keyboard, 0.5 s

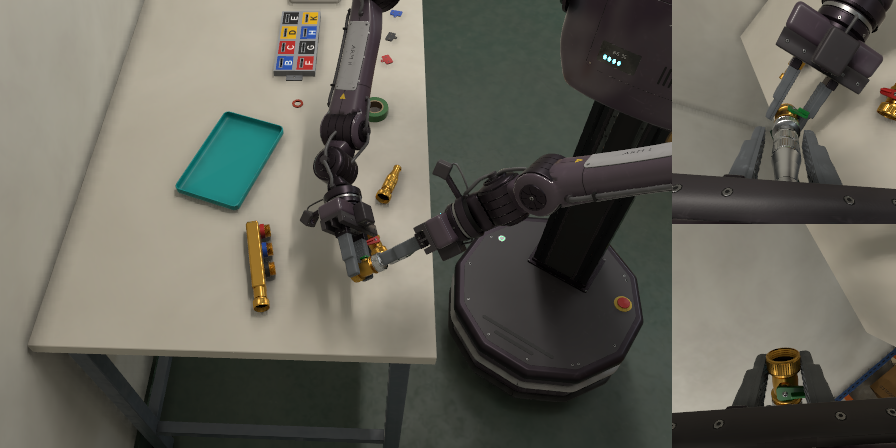R 4 973 574, 19 16 -97, 55 80 24, 31. L 61 928 579, -80 59 -9, 42 67 62, 37. Camera 1902, -3 82 57, 100 4 0

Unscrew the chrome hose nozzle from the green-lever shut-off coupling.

R> x31 L> x37
